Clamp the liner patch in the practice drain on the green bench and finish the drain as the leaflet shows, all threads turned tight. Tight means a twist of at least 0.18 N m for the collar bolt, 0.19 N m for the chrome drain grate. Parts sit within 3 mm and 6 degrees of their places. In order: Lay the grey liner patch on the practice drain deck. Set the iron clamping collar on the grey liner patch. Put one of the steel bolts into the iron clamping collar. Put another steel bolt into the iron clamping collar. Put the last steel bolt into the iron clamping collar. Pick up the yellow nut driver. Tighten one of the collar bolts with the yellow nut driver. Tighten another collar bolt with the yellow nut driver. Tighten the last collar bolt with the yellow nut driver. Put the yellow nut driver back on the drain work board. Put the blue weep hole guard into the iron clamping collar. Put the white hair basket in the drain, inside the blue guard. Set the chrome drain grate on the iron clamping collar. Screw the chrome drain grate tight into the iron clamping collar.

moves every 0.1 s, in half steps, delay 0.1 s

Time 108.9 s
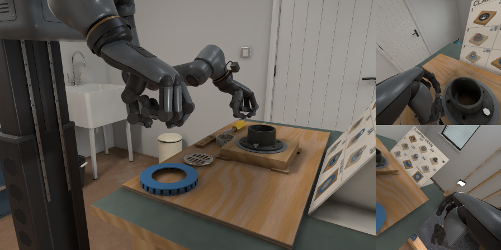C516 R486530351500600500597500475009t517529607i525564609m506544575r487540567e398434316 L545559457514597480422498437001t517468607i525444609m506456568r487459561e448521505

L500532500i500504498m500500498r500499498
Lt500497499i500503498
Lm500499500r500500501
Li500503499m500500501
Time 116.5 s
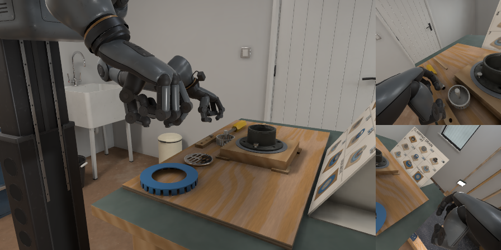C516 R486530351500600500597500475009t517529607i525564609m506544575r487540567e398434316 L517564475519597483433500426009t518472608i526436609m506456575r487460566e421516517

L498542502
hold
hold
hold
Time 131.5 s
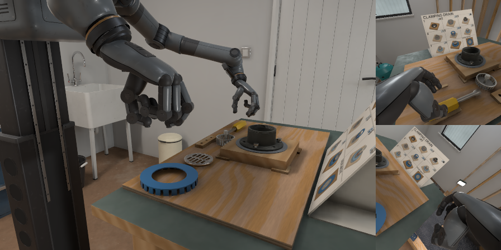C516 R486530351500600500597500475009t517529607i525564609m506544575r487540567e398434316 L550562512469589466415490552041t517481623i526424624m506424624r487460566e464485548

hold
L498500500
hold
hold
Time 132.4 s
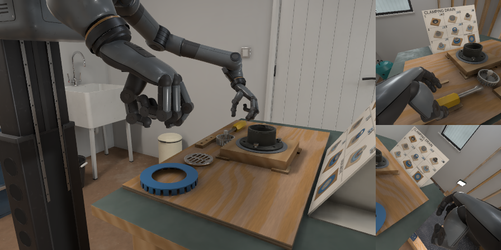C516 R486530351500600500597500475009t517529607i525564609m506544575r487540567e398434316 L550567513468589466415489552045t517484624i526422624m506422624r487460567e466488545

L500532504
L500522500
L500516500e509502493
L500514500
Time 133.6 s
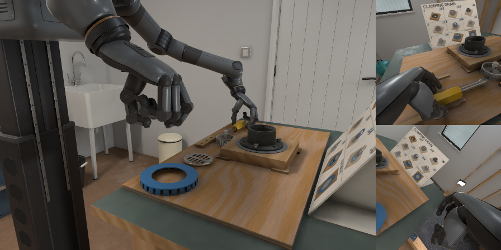C516 R486530351500600500597500475009t517529607i525564609m506544575r487540567e398434316 L550573514469589466415490552039t517481624i526425624m506425624r487460567e467490543

Lt500495500i500505500m500505500
Lt500495500i499506500m500505500
Lt500495500m500505500
Lt500500499i499505500m500501500
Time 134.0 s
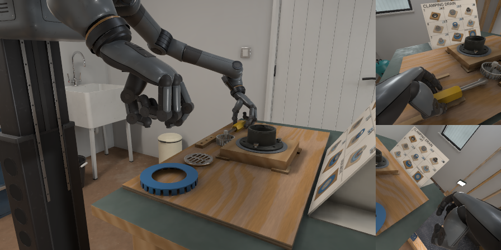C516 R486530351500600500597500475009t517529607i525564609m506544575r487540567e398434316 L550573514469589466415490552028t517476624i526431625m506431625r487460567e467490543

Lt500498499i500502499
Lt500494498i500503499m500502499r500500499
Lt501489498i500504499m500504499r500500497
Lt501488498i500505499m500505499
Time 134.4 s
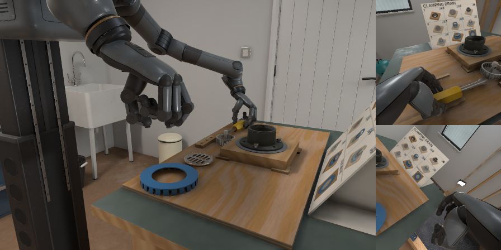C516 R486530351500600500597500475009t517529607i525564609m506544575r487540567e398434316 L550573514469589466415490552026t517475623i525433625m506431624r487460566e467490543

Lr500500497
Lm500505498r500500497
Lr500500497
L500498500r500500497
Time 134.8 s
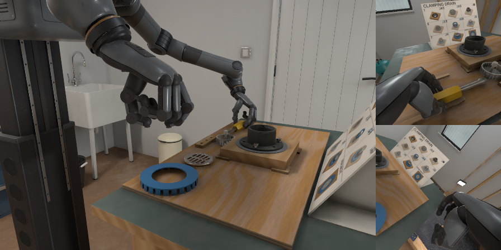C516 R486530351500600500597500475009t517529607i525564609m506544575r487540567e398434316 L550573514469589466415490552025t517474623i525433625m506432625r487460563e467490543

L500492502498500500500
L501486506496500500500r500500497
L503484506496500498500
L503484506496500498500
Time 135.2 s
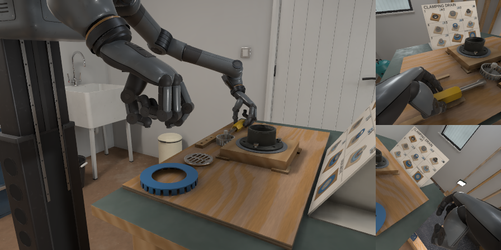C516 R486530351500600500597500475009t517529607i525564609m506544575r487540567e398434316 L550572514469588465415490552024t517473623i525434624m506432624r487460560e467490543

L502490504i500505499m500506498r500499499
L502494502
hold
L500498500r500499499
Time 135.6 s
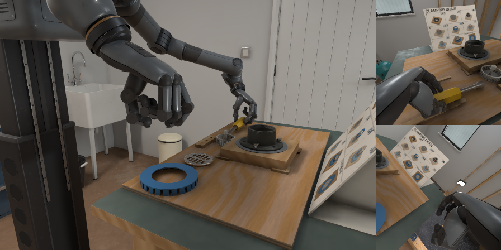C516 R486530351500600500597500475009t517529607i525564609m506544575r487540567e398434316 L551570515469588464415492552023t517473623i525435624m506432624r487459558e467489543

L498496500
L500478502496500500500t500492498i500502499m500505498r500499499
L500458504492500497500i500502500m500504499
L498444504490500497500t500493499i500501500
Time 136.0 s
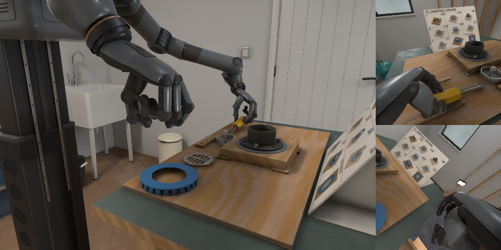C516 R486530351500600500597500475009t517529607i525564609m506544575r487540567e398434316 L551567515470587462415493552022t517473623i525435624m506432624r486458557e466488545

L496440502490500497500t500494499
L496438500490500499500t500496499i500501500r500500501
L493440493492500499500
L488444483494500499500e480470524
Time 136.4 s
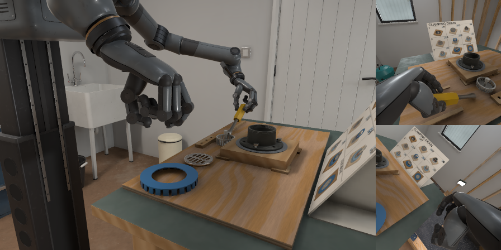C516 R486530351500600500597500475009t517529607i525564609m506544575r487540567e398434316 L551554515471585456415498552021t517472623i525436624m506432625r486458557e462483549

L482446476t500495499i500501500m500505499
L478456472496500502500r500500501
L480468472
L488484483
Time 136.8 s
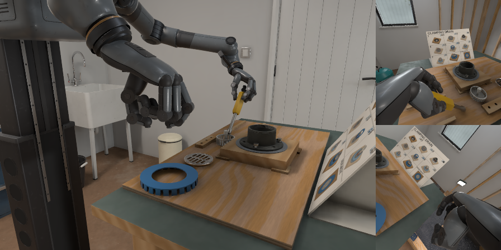C516 R486530351500600500597500475009t517529607i525564609m506544575r487540567e398434316 L547544510472584454415500552021t517472623i525437624m506432625r487458558e457478554

L497494494
hold
hold
Lt501492498i500502499m500507497r500501501
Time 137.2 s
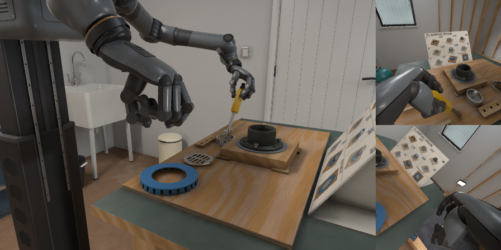C516 R486530351500600500597500475009t517529607i525564609m506544575r487540567e398434316 L546543508472584453415500552021t517472623i525437624m506432625r487457558e457478554

Lt502482495i499507498m500511496
Lt503471490i499512496m500517493
Lt503470488i499511496m500518492r500499499
Lt503470488i499510496m500520491r500499498
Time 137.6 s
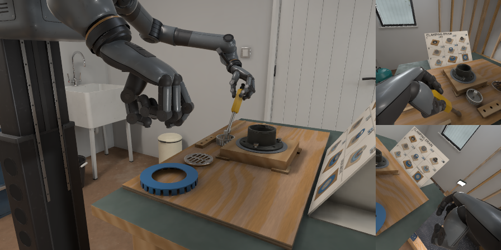C516 R486530351500600500597500475009t517529607i525564609m506544575r487540567e398434316 L546543508471584453415500552016t517470623i525442623m506432625r487458559e457478554

Lt503472489i499509497m500520492
Lt503473490i499508497m500519492
Lt502475491i499507498m500518493r500500499
Lt502477492i500506498m500516494
Lt502479492i500505498m500515494
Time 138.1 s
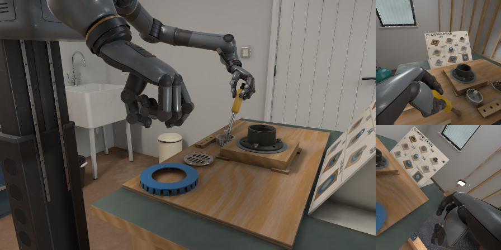C516 R486530351500600500597500475009t517529607i525564609m506544575r487540567e398434316 L546543508471584453415500552015t517469623i525442623m506432625r486457557e457478554

Lt501481493m500514494
Lt501482494i500504498m500515494
hold
Lt501481494m500516494
Lt502480494
Lt502479493i500505498
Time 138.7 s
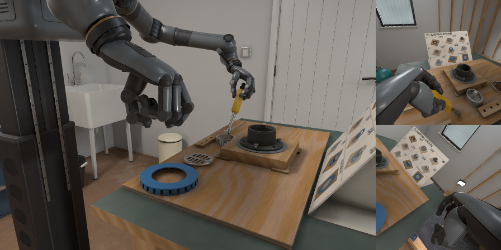C516 R486530351500600500597500475009t517529607i525564609m506544575r487540567e398434316 L546543508471584453415500552016t517470623i525442623m506432625r486457557e457478554

hold
L500496500
L500478498
L502456496502498500500
L507424489506494503500
